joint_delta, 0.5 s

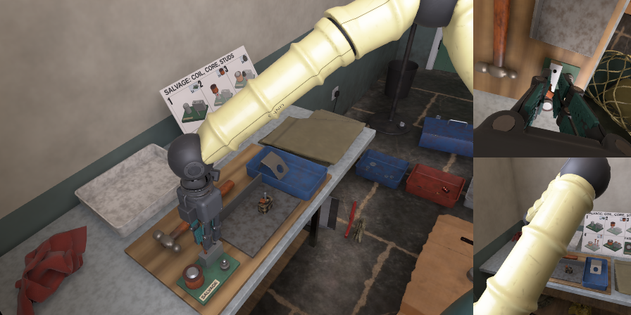R joints 129 0 58 104 128 57 -38, 586 212 113, 1 0 -100, -88 -47 0, 15. Torso joints 525. Camera 100 297 718, 74 -26 -62, -39 -92 -8

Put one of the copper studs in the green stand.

R491489485504492478506485
